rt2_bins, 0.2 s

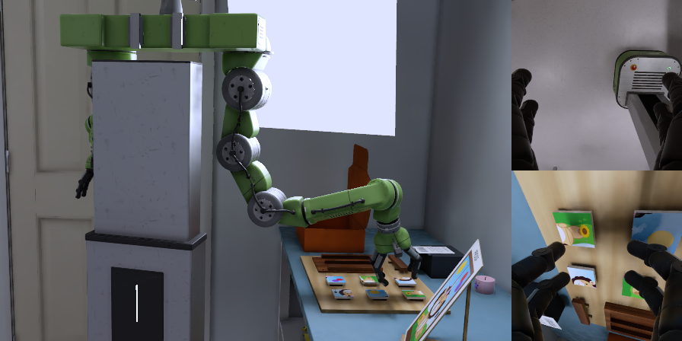R 148 -619 77, 32 -21 -93, -19 94 -28, 62, tips 18 -39 147, 18 39 147, -18 39 147, -18 -39 147. L 354 393 188, 0 0 -100, 0 -100 0, 126, tips 18 74 147, 18 -74 147, -18 -74 147, -18 74 147. Base. Camera -1335 -558 560, 96 22 -14, 23 -97 3

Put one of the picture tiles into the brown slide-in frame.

0 113 138 122 141 149 133 129 128 128 128 128 128 128 128 128 128 128 128 128 128 128 128 128 128 128 0 128 128 128 128 128 128 128 128 128 128 128 128 128 128 128
